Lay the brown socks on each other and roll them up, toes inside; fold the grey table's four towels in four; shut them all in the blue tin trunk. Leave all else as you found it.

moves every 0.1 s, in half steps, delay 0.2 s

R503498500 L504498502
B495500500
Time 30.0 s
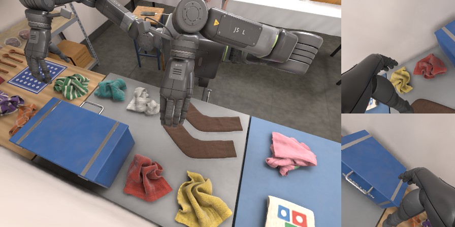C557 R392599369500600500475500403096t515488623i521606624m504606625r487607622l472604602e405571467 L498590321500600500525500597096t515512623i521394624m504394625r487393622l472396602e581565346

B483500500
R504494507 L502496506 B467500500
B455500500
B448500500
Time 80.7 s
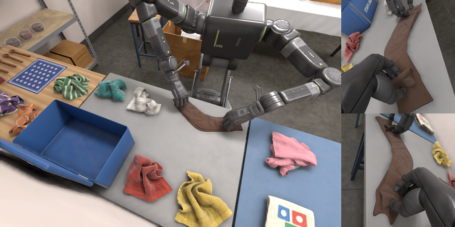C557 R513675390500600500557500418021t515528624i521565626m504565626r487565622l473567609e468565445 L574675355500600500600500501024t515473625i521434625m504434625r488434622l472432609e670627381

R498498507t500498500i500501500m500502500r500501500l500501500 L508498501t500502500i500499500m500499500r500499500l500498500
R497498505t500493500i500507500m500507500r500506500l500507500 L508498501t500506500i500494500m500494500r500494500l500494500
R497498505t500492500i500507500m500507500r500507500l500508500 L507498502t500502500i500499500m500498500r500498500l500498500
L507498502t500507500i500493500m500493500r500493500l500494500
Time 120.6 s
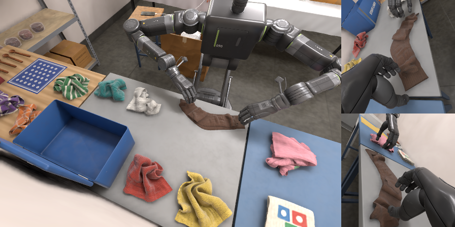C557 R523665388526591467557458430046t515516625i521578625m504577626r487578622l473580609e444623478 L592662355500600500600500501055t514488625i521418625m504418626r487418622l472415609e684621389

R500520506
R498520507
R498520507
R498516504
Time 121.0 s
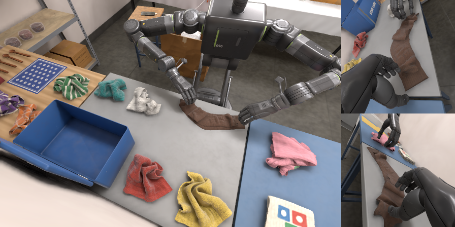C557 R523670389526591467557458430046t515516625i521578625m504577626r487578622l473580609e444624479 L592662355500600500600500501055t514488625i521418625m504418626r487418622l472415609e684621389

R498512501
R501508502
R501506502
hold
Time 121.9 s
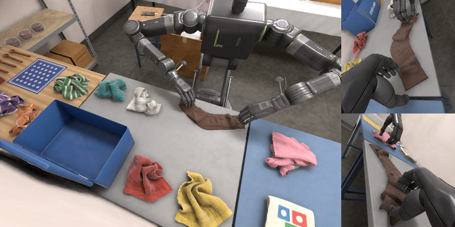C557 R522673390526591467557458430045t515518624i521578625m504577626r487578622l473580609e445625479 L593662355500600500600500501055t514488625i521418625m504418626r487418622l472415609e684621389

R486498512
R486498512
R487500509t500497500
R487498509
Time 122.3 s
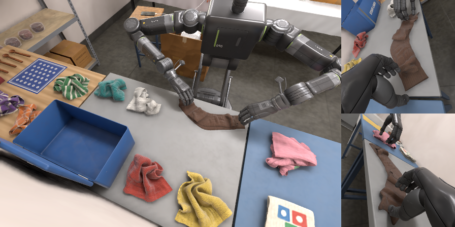C557 R520673391526591467557458430045t515517624i521578625m504577626r487578622l473580609e444623482 L592662355500600500600500501055t514488625i521418625m504418626r487418622l472415609e684621389

R487498509
R488496510t500497500
R494490508
R497482505
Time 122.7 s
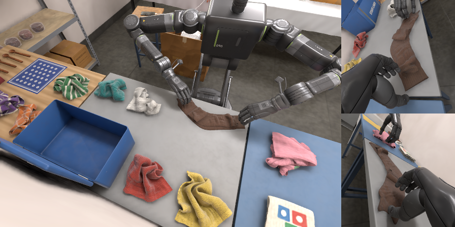C557 R517673393526591467557458430046t515516624i521578625m504577626r487578622l473580609e444620486 L592662355500600500600500501055t514488625i521418625m504418626r487418622l472415609e684621389

R500476503t499500500
R500472503t500501500
R501474502t500502500
R501480502
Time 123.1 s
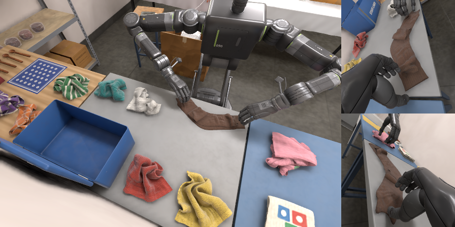C557 R516670394526591467557458430048t515515624i521578625m504577626r487578622l473580609e444619487 L592662355500600500600500501055t514488625i521418625m504418626r487418622l472415609e684621389

R501488502
R501494502
hold
hold
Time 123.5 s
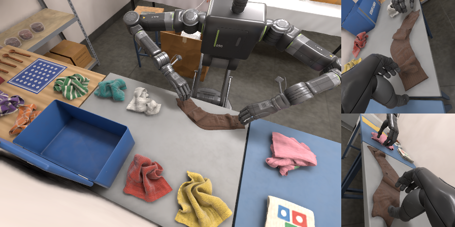C557 R516667394526591467557458430046t515516624i521578625m504577626r487578622l473580609e444618488 L592662355500600500600500501055t514488625i521418625m504418626r487418622l472415609e684621389

R505498496501500502500t500505500i500495500m500494499r500495500l500496500
R511496491504500505500
R516496481508500506500i500495500m500495500r500495500l500496500
R523496475512500508500t500499500i500499500m500501500l500496500
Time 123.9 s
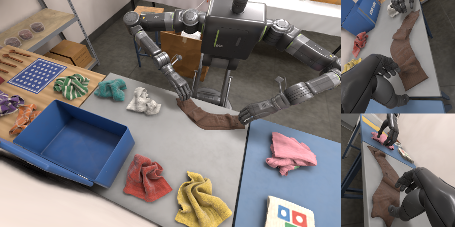C557 R516667393525591468558460429038t515520624i521574625m504573625r487574622l473577609e444619486 L592662355500600500600500501055t514488625i521418625m504418626r487418622l472415609e684621389

R525494468513500510500t500506499i500496499m500499500e502512429
R528492465513500512500t500501500i500499500l500499500e504512422
R530492464513500512500t500503500i500498500m500499500
R532494464513500512500t501509498i500495499m500497499
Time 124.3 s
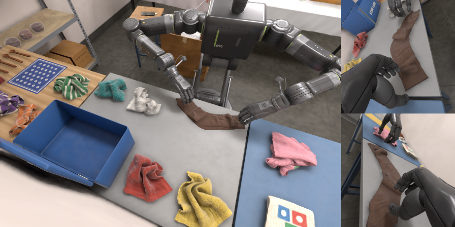C557 R520666388520595476560468426033t515523624i521570625m504572625r487572622l473574609e444621477 L592662355500600500600500501055t514488625i521418625m504418626r487418622l472415609e684621389

R531494463513500512500t500502500i500499500m500499500
R530496464516500513500t500502500i500499500m500499500
R528498465516500513500t499498501i500502501
R526502469513500512500t500497500i500502500m500501500
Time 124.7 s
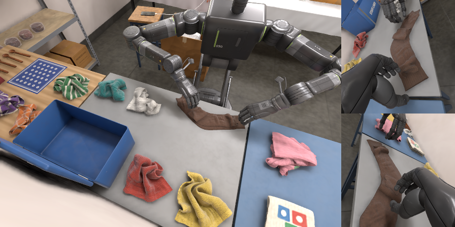C557 R527666379511599487562483424027t516527623i521568625m504570625r487572622l473574609e448624456 L593662355500600500600500501055t514488625i521418625m504418626r487418622l472415609e685621389

R525508473512500511500t500495500i500503500m500502500r500501500
R520510475512500511500
R519512476512500511500t500498501
R517514480511500509500
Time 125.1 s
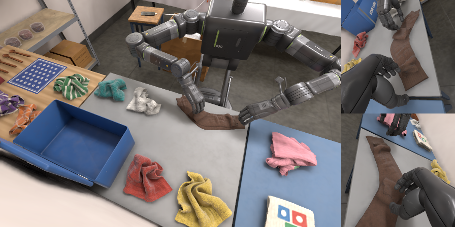C557 R531667374503600497563496423033t515523624i521571625m504571625r487572622l473574609e453624443 L593662355500600500600500501055t514488625i521418625m504418626r487418622l472415609e685621389

R514516485508500506500
R509514492507500505500
R505512496
R502512499501502502500
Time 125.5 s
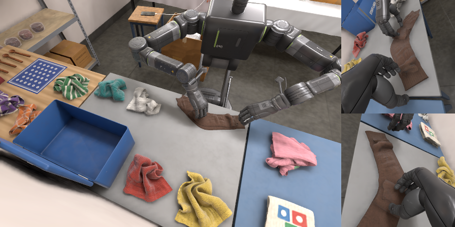C557 R534670370498600503563504423034t515522625i521571625m504571625r487572622l473574609e457625436 L593662355500600500600500501055t514488625i521418625m504418626r487418622l472415609e685621389

R501512502501500502500
R500510503501500502500
R500506503
R500502503
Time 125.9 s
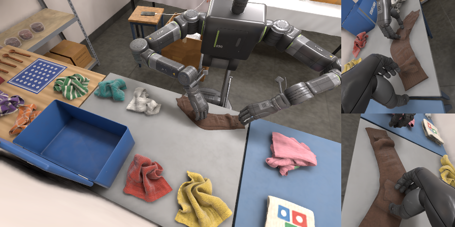C557 R534673370496600505563506423034t515522625i521571625m504571625r487572622l473574609e459626434 L593662355500600500600500501055t514488625i521418625m504418626r487418622l472415609e685621389

R500500503
hold
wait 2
R498500501496500498500m500500501
R498500501495500497500
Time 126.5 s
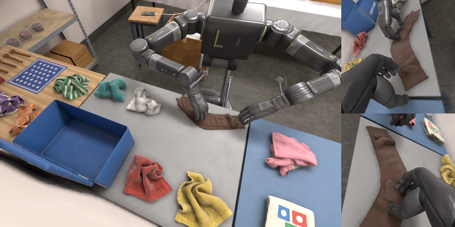C557 R534674370496600505563506422034t515522625i521571625m504571625r487572622l473574609e459626434 L593662355500600500600500501055t514488625i521418625m504418626r487418622l472415609e685621389

R500500503495500497500
R500500503496500495500i500501501
R500500503496500495500
Rm500501500
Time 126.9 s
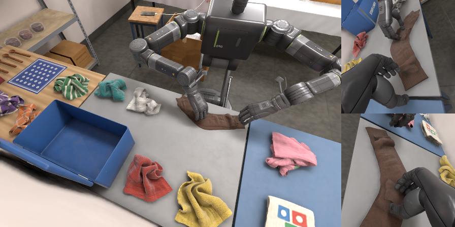C557 R534674370498600502563503422034t515522625i521571625m504571626r487572622l473574609e458627436 L593662355500600500600500501055t514488625i521418625m504418626r487418622l472415609e685621389

R500500503
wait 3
R500498500t500501500i500497500r500497500l500498500
R503498497t500506499i500495499m500498500r500492500l500493500
Rt501514497i500491498m500496499
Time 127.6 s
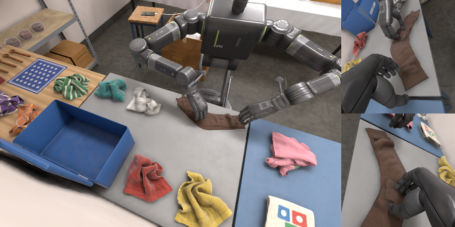C557 R534674370500600500563500422035t515522625i521572626m504572625r487573622l473574609e457627437 L593662355500600500600500501055t514488625i521418625m504418626r487418622l472415609e685621389

R503500497t501521494i500488497m500494498l500495500
R503500497t502524492i500487496m500493498r500497500l500497500
R503498497t502518494i499490497m500493499r500497500l500497500
R503498497i499493498m500495499r500497500l500497500
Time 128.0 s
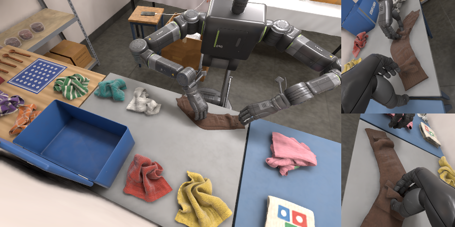C557 R535674369500600500563500422009t516539620i521560624m504566624r487565622l473567609e458628436 L593662355500600500600500501055t514488625i521418625m504418626r487418622l472415609e685621389

R503498497t501510496i499491498m500496499r500497500l499496500
R503498497t501511495i500489497m500496499r500496500l499496500
R503498497m500496500l500497500
R503498497t502513494i500488496m500496499r500497500l500497500
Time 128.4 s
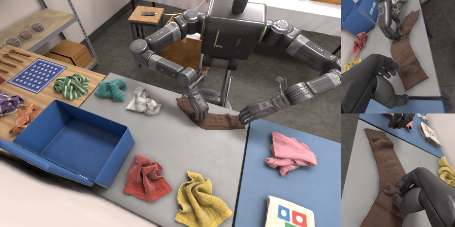C557 R535674368500600500563501422000t516544620i520559624m504561623r487561622l472562609e458628435 L593662355500600500600500501055t514488625i521418625m504418626r487418622l472415609e685621389

R504498499t502514494m501496499r500498500
R503498497t502515494i499487496m501496499r500498500l500498500
Rm500496499r500498500
R502498499t502516493i499486495m500495499r500498500l500498500
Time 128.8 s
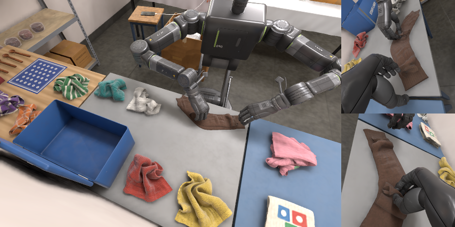C557 R536674368500600500563501422000t516544620i521559624m504559623r487557622l472559609e459628434 L593662355500600500600500501055t514488625i521418625m504418626r487418622l472415609e685621389

R501498502t502517492i499485494m500494498r500498500l500498500
Rr500498500
Rl500499500
hold
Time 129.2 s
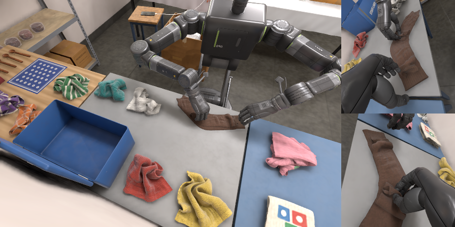C557 R537674367500600500563500422000t516544621i520559625m504558624r487554622l473556609e459628434 L593662355500600500600500501055t514488625i521418625m504418626r487418622l472415609e685621389

hold
R498496501
R498494504
R497488505
R495486507i500484494
R495482507
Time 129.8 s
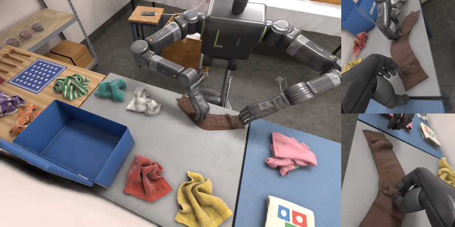C557 R536673368500600500563501422000t516544621i520559625m504558624r487554622l473556609e459628434 L593662355500600500600500501055t514488625i521418625m504418626r487418622l472415609e685621389

R497482508l500499500e495484504
R495480510t502518492
R494480511r500499500
R494484511m500494498
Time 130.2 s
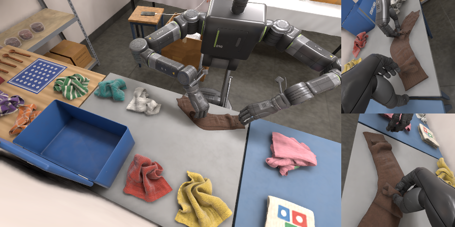C557 R535671369500600500563500422000t516544621i520558625m504557624r487554622l473555609e458626435 L593662355500600500600500501055t514488625i521418625m504418626r487418622l472415609e685621389

R492482509
R492482509i500483494l500499500
R495484510t502518491r500499500
R497488508m501494498
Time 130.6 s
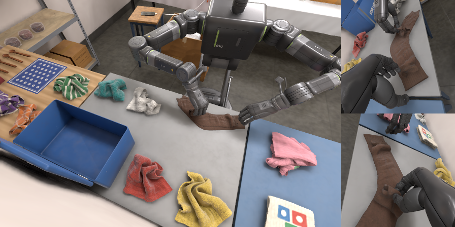C557 R534667371500600500563500422000t516545621i520559625m504556624r487553622l473555609e456623437 L593662355500600500600500501055t514488625i521418625m504418626r487418622l472415609e685621389

R497492505t502519491i499483493
Rl500499500
hold
Rr500499500
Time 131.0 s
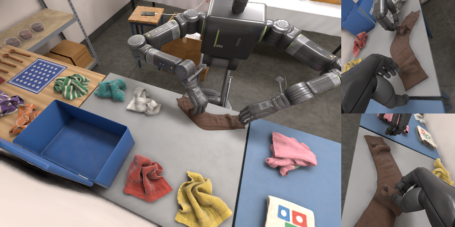C557 R533666372500600500563500422000t516545621i521558626m504556625r487552622l473554609e456623438 L593662355500600500600500501055t514488625i521418625m504418626r487418622l472415609e685621389

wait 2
R498496504
R497494505
R494492508
R494492511
R493490514
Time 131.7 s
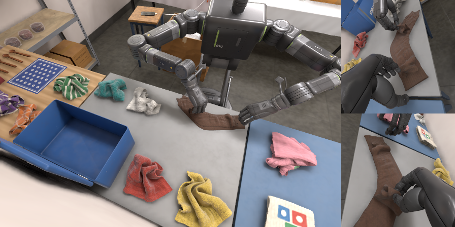C557 R533665372500600500563500422000t516545621i521558626m504556625r487551622l473553609e456623439 L593662355500600500600500501055t514488625i521418625m504418626r487418622l472415609e685621389

R492490515
R489490515
R489492515
R489494515
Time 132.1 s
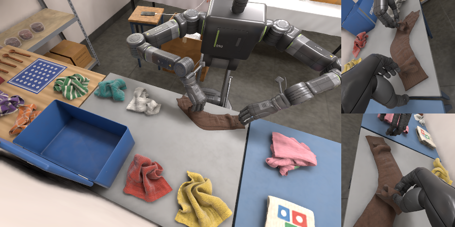C557 R531664374500600500563500422000t516545621i521558626m504556625r487551622l473553609e454622442 L593662355500600500600500501055t514488625i521418625m504418626r487418622l472415609e685621389

R487496516
R487496516
R490498516
R489498515
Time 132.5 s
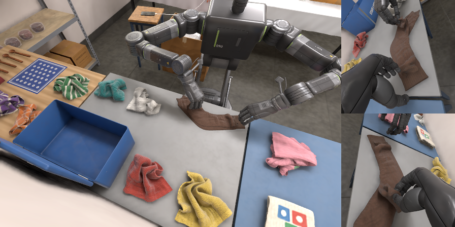C557 R529663377500600500563500422000t516545621i521558626m504556625r487551622l473553609e452621444 L593662355500600500600500501055t514488625i521418625m504418626r487418622l472415609e685621389

R490500513
R494498511
R497498508
R498498504
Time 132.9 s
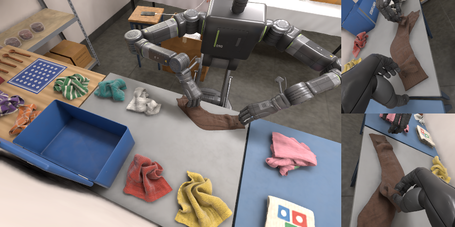C557 R527663379500600500563500422000t516545621i521558626m504556625r487551622l473553609e451621447 L593662355500600500600500501055t514488625i521418625m504418626r487418622l472415609e685621389

hold
hold
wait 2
R500500503
R497502505497500500500
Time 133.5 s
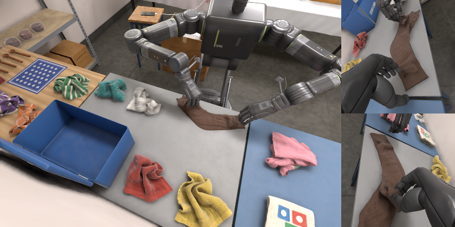C557 R526663380500600500563500422000t516545621i521558626m504556625r487551622l473553609e450621448 L593662355500600500600500501055t514488625i521418625m504418626r487418622l472415609e685621389

R495504510496500498500
R494506511
R492508512496500495500
R492510512496500495500
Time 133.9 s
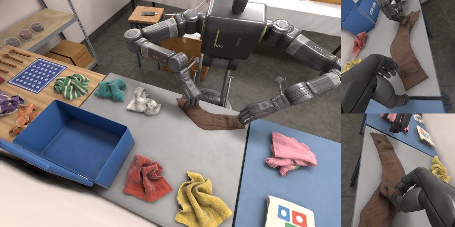C557 R525664381500600499563499422000t516545621i521558626m504556625r487551622l473553609e450621450 L593662355500600500600500501055t514488625i521418625m504418626r487418622l472415609e685621389

R490510513495500497500
R490510513495500497500
R490512513493500495500
R492510512493500495500
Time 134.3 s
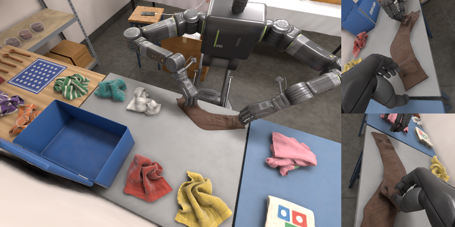C557 R523667384503600495563494422000t516545621i521558626m504556625r487551622l473553609e448623456 L593662355500600500600500501055t514488625i521418625m504418626r487418622l472415609e685621389

R492512512493500495500
R492512512493500495500
R492510512493500492500
R492508512493500492500
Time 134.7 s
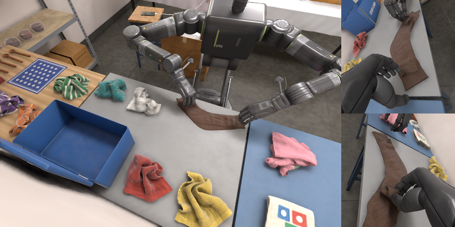C557 R522669385507599491563488423000t516545621i521558626m504556625r487551622l473553609e446624462 L593662355500600500600500501055t514488625i521418625m504418626r487418622l472415609e685621389

R495506510495500497500
R497506505496500498500
R500502503
hold
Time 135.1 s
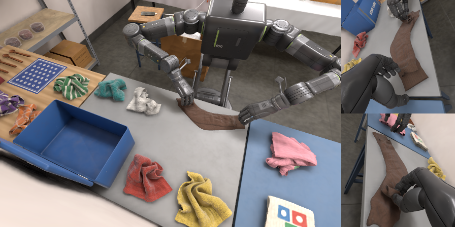C557 R521671387510599487562484423000t516545621i521558626m504556625r487551622l473553609e445624467 L592662355500600500600500501055t514488625i521418625m504418626r487418622l472415609e685621389

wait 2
Rt501511495i500489495m500498498r500504500l499504500
Rt500495501i500500499m500505500r500511500l498510500
Rt499484503i500507500m500509501r500516501l500514500
Rt499481503i500508500m500509501r500511500
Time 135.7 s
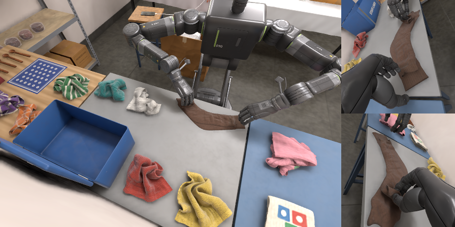C557 R520671387511599487562483423000t516545621i521559625m504557624r487553622l472555609e445624467 L592662355500600500600500501055t514488625i521418625m504418626r487418622l472415609e684621389

Rl501506500
Rt500495500
hold
hold
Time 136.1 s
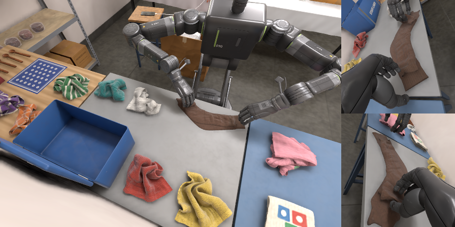C557 R520671387511599487562483423024t515527624i521566625m504566625r487566622l473568610e445624467 L592662355500600500600500501055t514488625i521418625m504418626r487418622l472415609e684621389

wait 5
R498492504501500502500t500497500i500503500m500503500r500503500l500503500
R498488507
R496482511503500503500i500502500m500502500
R493482517507500505500
R489486520509500508500
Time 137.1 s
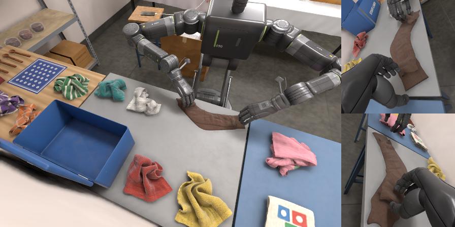C557 R520670388510599487562484423030t515525624i521569625m504569625r487569622l473571610e445623468 L593662355500600500600500501055t514488625i521418625m504418626r487418622l472415609e684621389

R486494523511500509500
R482498526511500509500
R480502525511500509500
R483506523509500508500
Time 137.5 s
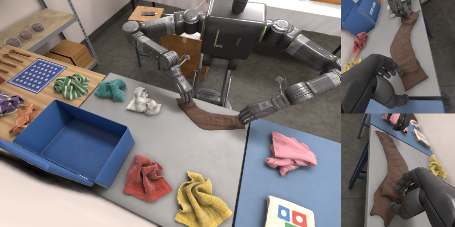C557 R518668391505600493563491423030t515524624i521569625m504569625r487569622l473571610e445621469 L593662355500600500600500501055t514488625i521418625m504418626r487418622l472415609e684621389

R486510520508500506500
R492518515
R495522510
R498522504
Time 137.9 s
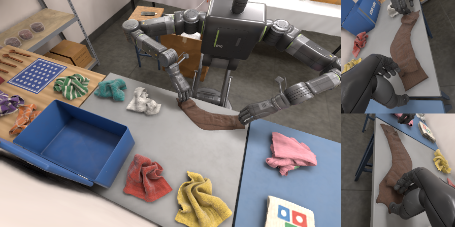C557 R514669396500600499563499422030t515524624i521569625m504569625r487569622l473571610e444620471 L592662355500600500600500501055t514488625i521418625m504418626r487418622l472415609e684621389

R498518501
R500514503
R501510502
R501506502
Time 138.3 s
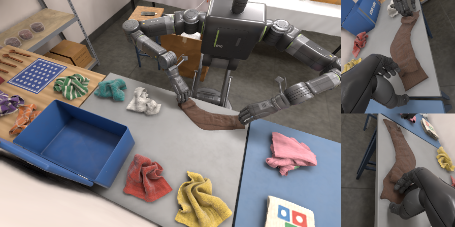C557 R513674397499600500563500422030t515524624i521569625m504569625r487569622l473571610e444621472 L592662355500600500600500501055t514488625i521418625m504418626r487418622l472415609e684621389

R501504502
R501502502
hold
hold
